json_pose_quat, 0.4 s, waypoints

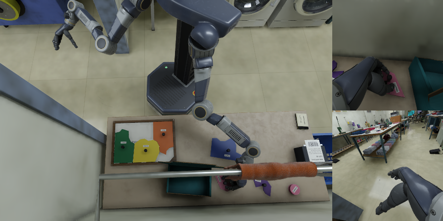R 499 -462 101, 44 55 -71, 78 -62 0, 96, tips 15 -12 123, 21 106 124, 4 106 125, -13 107 122, -28 104 102. L 398 737 25, 60 -29 -74, -43 -90 0, 18, tips 15 -23 124, 15 -68 126, 7 -43 74, -10 -40 66, -21 -39 60. Base. Camera 593 498 1133, -22 -22 -95, -71 70 0
{"right": {"position": [0.499, -0.462, 0.101], "rotation": [0.167, -0.832, -0.403, -0.343], "gripper": 0.096, "thumb": [0.015, -0.012, 0.123], "index": [0.021, 0.106, 0.124], "middle": [0.004, 0.106, 0.125], "ring": [-0.013, 0.107, 0.122], "little": [-0.028, 0.104, 0.102]}, "left": {"position": [0.398, 0.737, 0.025], "rotation": [0.080, 0.910, -0.207, 0.349], "gripper": 0.018, "thumb": [0.015, -0.023, 0.124], "index": [0.015, -0.068, 0.126], "middle": [0.007, -0.043, 0.074], "ring": [-0.010, -0.040, 0.066], "little": [-0.021, -0.039, 0.060]}, "base": [0.000, 0.000, 0.000]}

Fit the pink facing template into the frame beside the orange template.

{"right": {"rotation": [0.168, -0.832, -0.402, -0.343]}, "left": {"position": [0.398, 0.738, 0.020], "rotation": [0.079, 0.910, -0.207, 0.350], "gripper": 0.006, "thumb": [0.015, -0.030, 0.125], "index": [0.016, -0.056, 0.126], "little": [-0.021, -0.039, 0.059]}}
